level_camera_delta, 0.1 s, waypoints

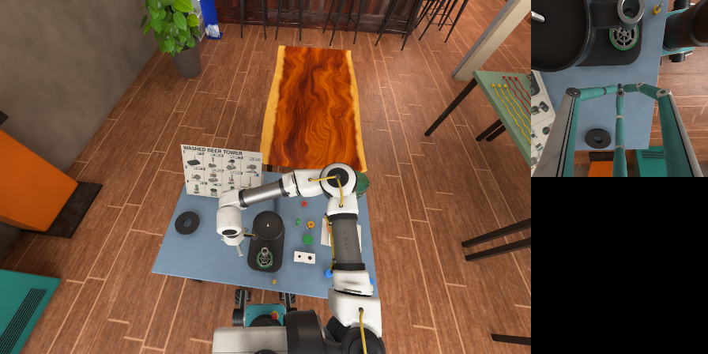R -118 957 246, 0 100 0, -63 0 -77, 12, tips 0 -11 199, 11 7 199, -11 7 199. Base. Camera 1114, 0 85 53, 100 0 0

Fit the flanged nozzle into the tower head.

R550447486500502500488t500512496i484490493m517490493 B500499500
